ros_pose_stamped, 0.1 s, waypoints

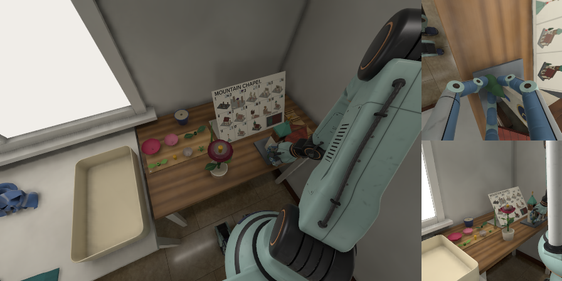R 292 -214 62, 39 14 -91, 77 -59 24, 20, tips 0 -16 146, 17 10 146, -16 10 146. Base. Camera 38 189 763, 52 -17 -84, -31 -95 0
pose: {position: {x: 0.2916, y: -0.2142, z: 0.0621}, orientation: {x: 0.866, y: 0.451, z: 0.212, w: 0.028}}
gripper: {position: 0.0205}
thumb: {thumb_x: 0.0000, thumb_y: -0.0163, thumb_z: 0.1460}
index: {index_x: 0.0165, index_y: 0.0098, index_z: 0.1461}
middle: {middle_x: -0.0164, middle_y: 0.0099, middle_z: 0.1461}
base: {forward: 0.0000, left: 0.0000, turn_left: 0.000}

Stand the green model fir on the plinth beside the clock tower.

pose: {position: {x: 0.2916, y: -0.2145, z: 0.0591}, orientation: {x: 0.868, y: 0.452, z: 0.206, w: 0.029}}
gripper: {position: 0.0057}
thumb: {thumb_x: 0.0000, thumb_y: -0.0087, thumb_z: 0.1429}
index: {index_x: 0.0065, index_y: 0.0043, index_z: 0.1417}
middle: {middle_x: -0.0063, middle_y: 0.0040, middle_z: 0.1411}
base: {forward: -0.0006, left: -0.0005, turn_left: 0.000}
